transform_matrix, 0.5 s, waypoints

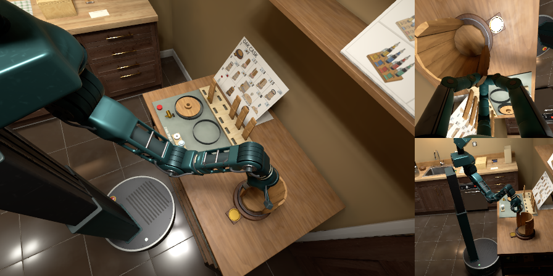R 369 -433 232, 16 7 -99, -35 94 1, 4, tips 0 -15 152, 7 4 149, -6 4 150. Base. Camera 34 -405 925, 43 26 -86, 68 -72 12
matrix: -0.923 -0.353 0.156 0.369 -0.346 0.936 0.069 -0.433 -0.170 0.010 -0.985 0.232; gripper: 0.004; thumb: 0.000 -0.015 0.152; index: 0.007 0.004 0.149; middle: -0.006 0.004 0.150
base: 0.000 0.000 0.000

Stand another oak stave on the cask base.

matrix: -0.923 -0.352 0.157 0.369 -0.346 0.936 0.062 -0.437 -0.168 0.003 -0.986 0.232; gripper: 0.007; thumb: 0.000 0.015 0.131; index: 0.000 -0.014 0.140; middle: 0.005 -0.016 0.137
